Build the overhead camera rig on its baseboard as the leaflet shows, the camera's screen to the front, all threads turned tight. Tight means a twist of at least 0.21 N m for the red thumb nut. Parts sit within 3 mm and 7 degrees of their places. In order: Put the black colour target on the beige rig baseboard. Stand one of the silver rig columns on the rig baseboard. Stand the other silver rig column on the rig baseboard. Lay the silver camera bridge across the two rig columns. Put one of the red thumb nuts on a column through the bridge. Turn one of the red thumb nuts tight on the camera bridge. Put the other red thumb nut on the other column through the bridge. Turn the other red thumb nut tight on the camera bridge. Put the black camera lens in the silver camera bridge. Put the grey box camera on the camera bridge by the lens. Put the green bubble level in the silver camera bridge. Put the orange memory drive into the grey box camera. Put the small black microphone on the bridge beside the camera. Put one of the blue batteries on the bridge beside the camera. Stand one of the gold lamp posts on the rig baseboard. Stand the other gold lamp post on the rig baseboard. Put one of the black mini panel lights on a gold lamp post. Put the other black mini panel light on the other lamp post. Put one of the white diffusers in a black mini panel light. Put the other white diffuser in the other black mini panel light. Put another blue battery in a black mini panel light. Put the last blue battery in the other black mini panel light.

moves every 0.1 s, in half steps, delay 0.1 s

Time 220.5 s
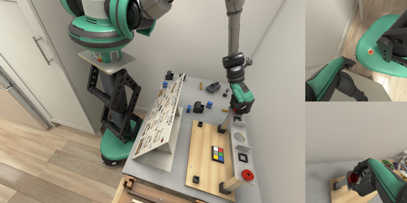C546 R596620358500600500535499406017t512531623i525567625m506558622r490543556l478541551e540502372 L398744496453575455436435458096t515512623i521394624m504394625r487393622l472396602e398611487

R506498509500508500500t512515495i497487496m500501501
Rt511512496i498488497m500503502
Rt509510497i498489497
Rt509508498m500502501
R509496505t507505499i499491498m500499500
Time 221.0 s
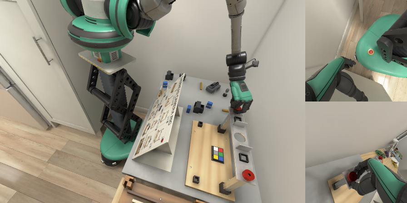C546 R595620358499600499528499404016t513533623i523568626m506560624r489543556l478541551e541502372 L398744496453576455436435458096t515512623i521394624m504394625r487393622l472396602e398611487

Rt503502499i500497499
R507494506t501500500i500501500m500500499
R507494506t501499500m500501500
Rt501499500i500501500m500502500
Rt501498500i500502500m500502500
R505496502501496497500t502495500i500504500m500507500r500499501l500500501
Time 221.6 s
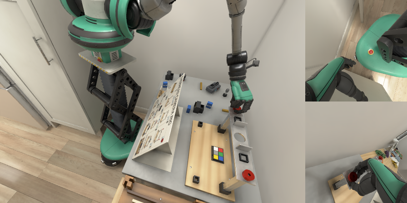C546 R596619359499600499528499404020t512530623i523571626m505561624r489543556l478541551e541502372 L398744496453575455436435458096t515512623i521394624m504394625r487393622l472396602e398611487

R505498502501478497500t502492500i500505499m500510500r500498504l500499504
R503500501500456500500t503496501i500496499m501504501r501497510l501498509
R500500500498444501500t501498501i500488499m501503501l501498508
R497500499500444500500t501499501i500488500m501502501r500499506
R497500499500462500500t500501500i500495500m500501500
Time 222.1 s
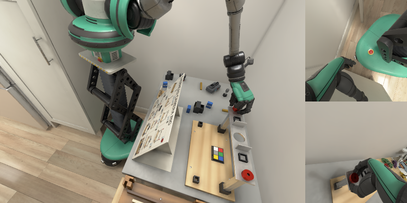C546 R596619359500600499556500417029t515524624i524567625m506569625r490540565l479539559e538498372 L398744496453575455436435458096t515512623i521394624m504394625r487393622l472396602e398611487

Rt501515497i499498499m500493498r500500499l500500499
Rt502530490i498492496m499485495r500500497l501500497
Rt502526492
Rt502521493i499488496m500491497r500500497l501501497
R499498498500502500500t503523492i499486496m500489496r500500497l501500497
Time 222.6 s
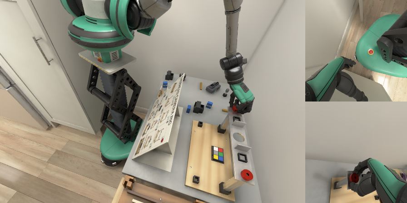C546 R596619359500600500565500424023t515529623i523567625m506566624r490540563l479539557e538498372 L398744496453575455436435458096t515512623i521394624m504394625r487393622l472396602e398611487

R499498498500520500500t504527489i498484495m500487495
R502498499500542500500t503524492i498487496m499489496r500500497l500500498
R500498500500562500500t504526491i498487496r500501497l500500498
R500498500500574500500t507530488i498486495m499487495l500500498e520526501
R497500499500572500500t511534485i497485494m500484493r500501498l500501498
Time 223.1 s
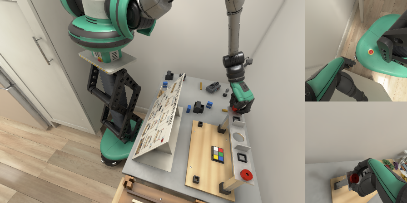C546 R596619359500600500544500410023t510528623i524565625m506566624r490540559l479540554e539500372 L398744496453575455436435458096t515512623i521394624m504394625r487393622l472396602e398611487

R497498499500562500500t514536484i497485494m499482492
R495498498500538500500i497488496m499481492r499501498
Rt515535484m498480491l500501499
hold
Rt517535484r500502499l500501499
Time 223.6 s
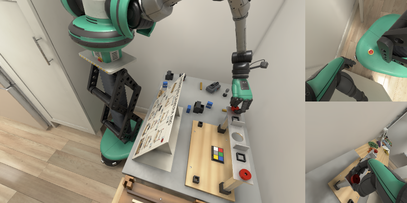C546 R597619360500600499504499400021t507529623i524562624m506568625r490542556l478541551e543506372 L398744496453575455436435458096t515512623i521394624m504394625r487393622l472396602e399611488

hold
hold
R497498497500528500500
R497498497502548499500t517535484i497487495
R497500497503540501500
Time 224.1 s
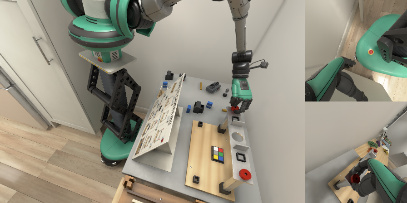C546 R596619360500600499498499400021t509530623i524563624m504568624r490543556l478542551e543507371 L398744496453575455436435458096t515512623i521394624m504394625r487393622l472396602e399611488

hold
hold
Rt518535483
hold
hold
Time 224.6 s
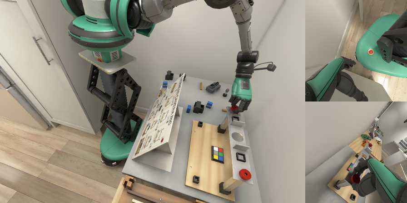C546 R597619360500600500482500402020t509530623i524562624m504568624r490543556l478542551e544510370 L398744496453575455436435458096t515512623i521394624m504394625r487393622l472396602e399611488

R495498498t510519494i498493498m501489496
R497496497t499500500i500499500m500499500
Rt499499500i500501500m500501500
Rt500499500i500502500m499501500
Rt501500500i500503500m500502500
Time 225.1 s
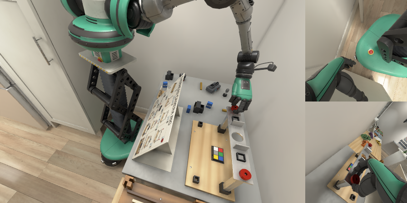C546 R596619359500600500481500402025t508526623i525563624m505569625r490543556l478542551e544510370 L398744496453575455436435458096t515512623i521394624m504394625r487393622l472396602e399611488

Rt501499500i499503500m500503500
Rt503492500i499509500m501507500r500498504l500499503
Rt505491500i499510500
Rt505494501i499507501m501503501r500498507l501498506
Ri500502501m501499501r500500504l500499503
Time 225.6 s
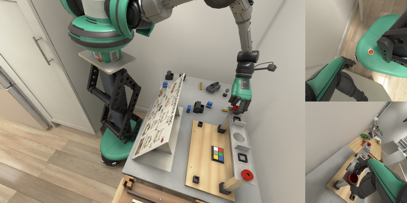C546 R596619359500600500481500402042t513518624i524575625m505576625r490541560l478540554e544510370 L398744496453575455436435458096t515512623i521394624m504394625r487393622l472396602e399611488

Rt501501500r500500504l500500503
Rt501501500i500499500m501499500r500500502l500500502
Rr500500502
Rr500500502
Ri500501500m500501500l501500501
R498496501r500499501
R498480501r500499501
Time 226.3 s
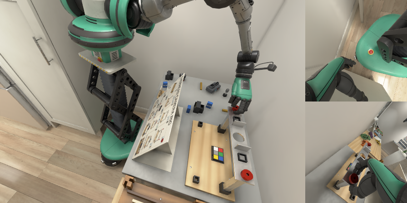C546 R596619359500600500481500402041t515519624i524574625m506575626r490541565l478540558e544510370 L398744496453575455436435458096t515512623i521394624m504394625r487393622l472396602e399611488

R500460500t500497500i500503500m500503500l500499501
R499436498t500492500i500508500m500508500
R498420501t500486500i500513500m500513500e472446511
R497402499t500486500i500513500m500513500
R494398502501502502500
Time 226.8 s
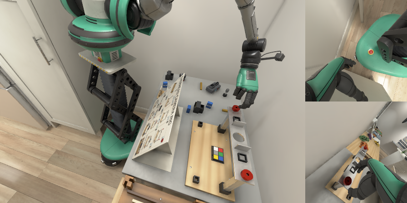C546 R596602359500600500481500402065t515507624i524587625m506587626r490540566l478539559e537498372 L398744496453575455436435458096t515512623i521394624m504394625r487393622l472396602e399611488

R480426504507506508500
R464470506515510516500t500499500
R456532509518510519500
R458578512518510519500
R459602523518508519500
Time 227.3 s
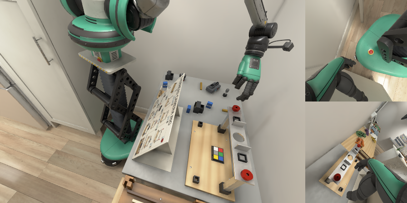C546 R588597361491599510474508404073t515503624i524590625m506591626r490540566l478539559e532494369 L398744496453575455436435458096t515512623i521394624m504394625r487393622l472396602e399611488

R462600534517504517500
R461594548515500516500
R461588559512498515500
R463582569512496515500e532562498
R466576576512494515500
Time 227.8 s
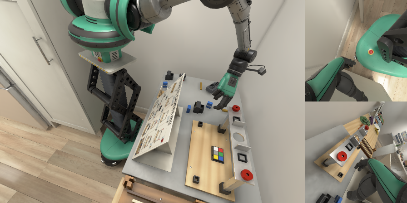C546 R578621373477594523471516406073t515503624i524590625m506591626r490540566l478539559e540509365 L398744496453575455436435458096t515512623i521394624m504394625r487393622l472396602e399611488

R468570582511490513500
R470562587509488512500
R470556593508486510500
R471550600507484508500
R470542604507480506500
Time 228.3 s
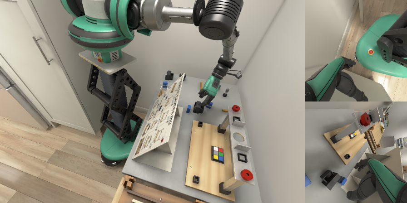C546 R569638395464589528478521405073t515503624i524590625m506591626r490540566l478539559e546529363 L398744496453575455436435459096t515512623i521394624m504394625r487393622l472396602e398611487

R473532605506478504500
R476524608504478500500
R478518614504476499500
R477510617503472497500
R480502618502470493500e504572576
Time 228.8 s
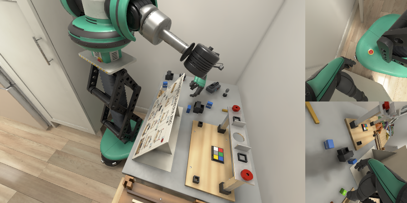C546 R563644422457587523498525403073t515503624i524591625m506591626r490540566l478539559e543565366 L398744496453575455436435458096t515512623i521394624m504394625r487393622l472396602e398611487

R482492617499468487500e517542581 Le504498505
R486482617500468485500e526518587
R490472611499468481500e530500587
R494466605498468479500e528490586
R498460598499470475500e524484583
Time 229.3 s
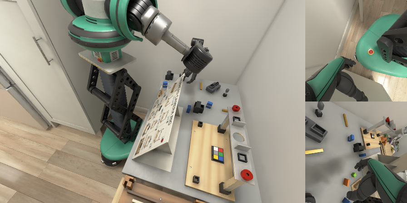C546 R559640451463592511528522407073t515503624i524591625m506591626r490540566l478539559e547575388 L398744496453575455436435458096t515512623i521394624m504394625r487393622l472396602e399611488

R500456592498472473500e521478580
R503452585497472471500e519472574
R506452579497472471500e516464573
R506464575499474470500e508470570
R506486571499476470500e499484567
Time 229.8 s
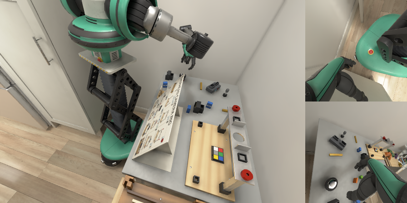C546 R561630473485599501555509417073t515503624i524591625m506591626r490540566l478539559e553569409 L398744496453575455436435458096t515512623i521394624m504394625r487393622l472396602e398611488

R504536554499482477500e487508555
R503578535499488486500e480526542
R502596516499494492500e477534529
R500592504e477534518
R499574498502500499500e482528509
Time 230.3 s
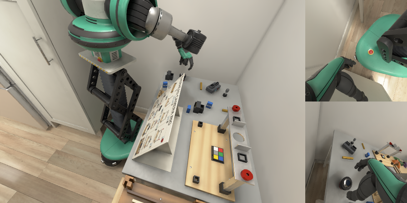C546 R563645484501600499566499424073t515503624i524591625m506591626r490540566l478539559e548572423 L398744496453575455436435458096t515512623i521394624m504394625r487393622l472396602e399611488

R499554496e487520505
R499530498
hold
hold
hold
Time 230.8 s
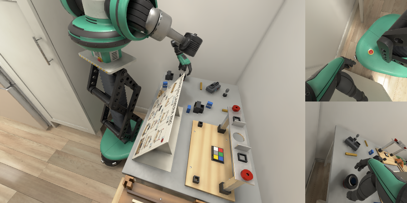C546 R562653484500600500565500424073t515503624i524591625m506591626r490540566l478539559e547575424 L398744496453575455436435458096t515512623i521394624m504394625r487393622l472396602e399611488

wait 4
R495516493t500503500i500497500m500497500
R493532488499500503500t500509500i500491500m500492500
R493540488t500512500i500488500m500488500
R496534495t500512500i500488500m500488500
R497522499t500511500i500489500m500488500
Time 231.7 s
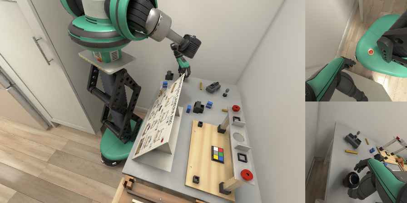C546 R561659481499600499565500424054t515512624i524581625m506582626r490540566l478539559e545577424 L398744496453575455436435458096t515512623i521394624m504394625r487393622l472396602e399611488

R500508500t500508500i500495500m500494499
Rt501503500i499498500m500498499
Rt502515498i499494499m500493498r500501498l501501498
Rt502525494i498488497m499488496r500500497
Rt502528493i499486497m499486496l501500497
Rt502529493i498484497m499484496r500500497l500500497
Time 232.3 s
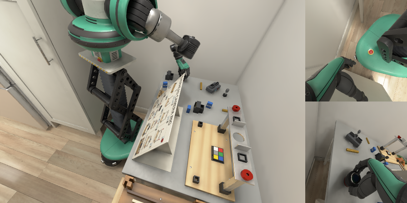C546 R561661482499600500565500424045t515516624i524576625m506576625r490540564l479540558e545578424 L398744496453575455436435458096t515512623i521394624m504394625r487393622l472396602e399611488

Rr500500497
Rm500485496r500500497l500500498
Rr500500497l501501498
hold
Ri499485497r500501497l500501498
R500498500
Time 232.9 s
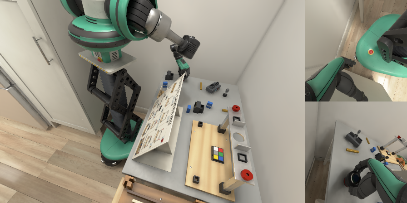C546 R561661482499600499565500424045t515516624i523576625m506575625r490540559l479540553e545578424 L398744496453575455436435458096t515512623i521394624m504394625r487393622l472396602e399611488

R500480500
R501458497r499501498l500501498
R507440486
R516432470500498500500e531464458
R529426448500494500500r500502499
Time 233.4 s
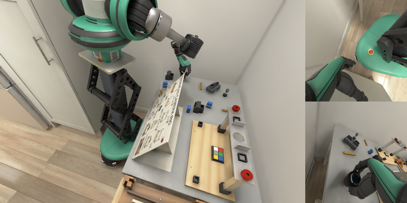C546 R562652480499600500566500424045t515516624i524576625m506575625r490541556l478542551e547576421 L398744496453575455436435459096t515512623i521394624m504394625r487393622l472396602e399611488

R540424433500492500500
R543424423500492500500
R542422421500494500500
R542422421498494501500
R542424421498492501500
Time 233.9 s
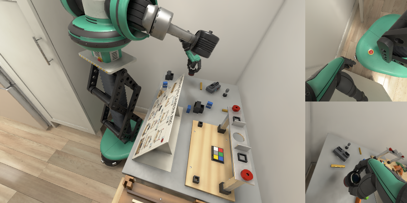C546 R572633462500600500570500429045t515516624i524576625m506575625r490543556l478542551e555564401 L398744496453575455436435458096t515512623i521394624m504394625r487393622l472396602e399611488

R541428419498492501500
R540430415500492500500
R537436410500490500500
R535440404500490500500
R531448399498490501500
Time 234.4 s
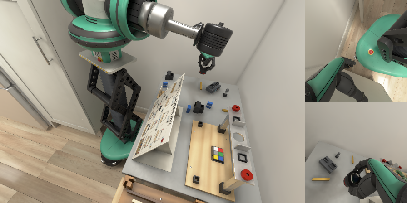C546 R583614438500600500576500435045t515516624i524576625m506575625r490543556l478542551e551547372 L398744496453575455436435458096t515512623i521394624m504394625r487393622l472396602e399611488

R528452396498490501500
R526458393498490501500
R524462392500490500500e428444417
R523464390500490500500
R521464391500488500500
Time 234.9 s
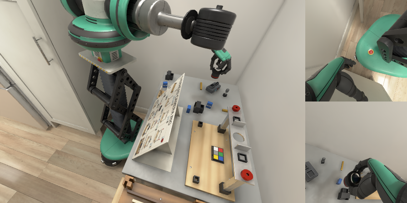C546 R589604413499600500581501442045t515516624i524576625m506575625r490543556l478542551e539534354 L398744496453575455436435458096t515512623i521394624m504394625r487393622l472396602e399611488

R520464389499488498500
R520466389499490498500
R520468389500490500500
R516472388500488500500e418474468
R508480385499488498500 Le499500498
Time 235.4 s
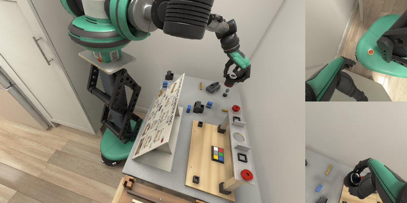C546 R595596382499600500588501452045t515516624i524576625m506575625r490543556l478542551e513521339 L398744496453575455436435458096t515512623i521394624m504394625r487393622l472396602e399611488

R501488383499488498500t501530492
R492496383498488501500
R486502383498488501500
R478512386500490500500
R473518388499490498500
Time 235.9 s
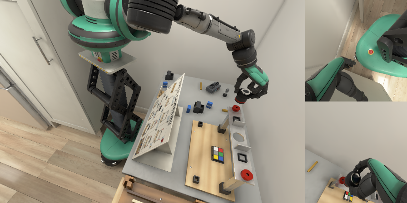C546 R594595355499600499592501460045t514516624i524576625m506575625r490543556l478542551e498517336 L398744496453575455436435458096t515512623i521394624m504394625r487393622l472396602e399611488

R469522390499490498500e451500496
R471526393500488500500e462506496
R473534405500490500500e474512495
R477540421498492501500e490514496
R486544449498494501500e506504500
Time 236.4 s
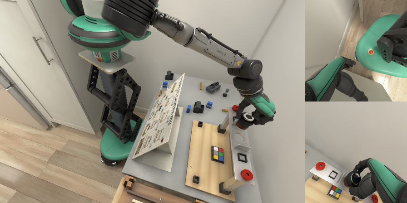C546 R587603329500600500595500469045t514516624i524576625m506576625r490543556l478542551e487518334 L398744496453575455436435458096t515512623i521394624m504394625r487393622l472396602e399611488

R494540474e520494503
R497526493e519492503
hold
hold
hold
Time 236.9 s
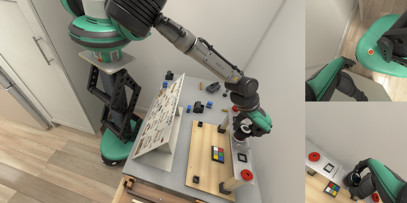C546 R585610324499600499596500471045t514516624i524576625m506576625r490543556l478542551e490518335 L398744496453575455436435458096t515512623i521394624m504394625r487393622l472396602e399611488

hold
Rt503529493
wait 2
R503504501502500499500
R505510502
R505512502503500501500
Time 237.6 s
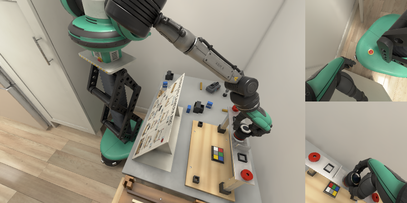C546 R586610324500600499596500471045t514516624i524576625m506575625r490543556l478542551e490518334 L398744496453575455436435458096t515512623i521394624m504394625r487393622l472396602e399611488

R504510499
R501510497
R500510500
R498506501
hold
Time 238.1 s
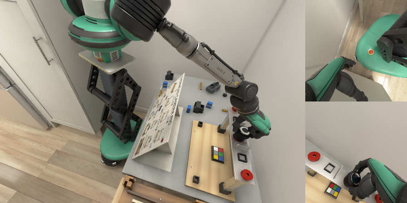C546 R586613324499600501596501471045t514516624i524576625m506575625r490543556l478542551e492519334 L398744496453575455436435458096t515512623i521394624m504394625r487393622l472396602e399611488

hold
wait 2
R500510500
R500522500
R501528502
R501526502
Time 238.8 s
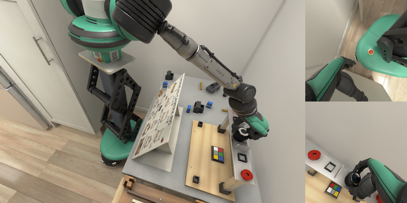C546 R586616324499600501596501471045t514516624i524576625m506575625r490543556l478542551e493521334 L398744496453575455436435458096t515512623i521394624m504394625r487393622l472396602e399611488

R499516503
hold
R500498500
hold
hold
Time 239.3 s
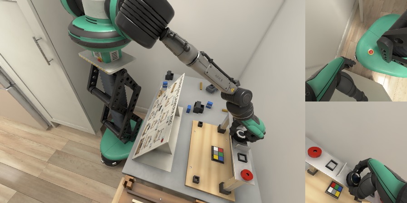C546 R586619324499600501596501471045t514516624i524576625m506575625r490543556l478542551e494523334 L398744496453575455436435458096t515512623i521394624m504394625r487393622l472396602e399611488

hold
hold
hold
R497498499
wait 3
R500504500
R500508500
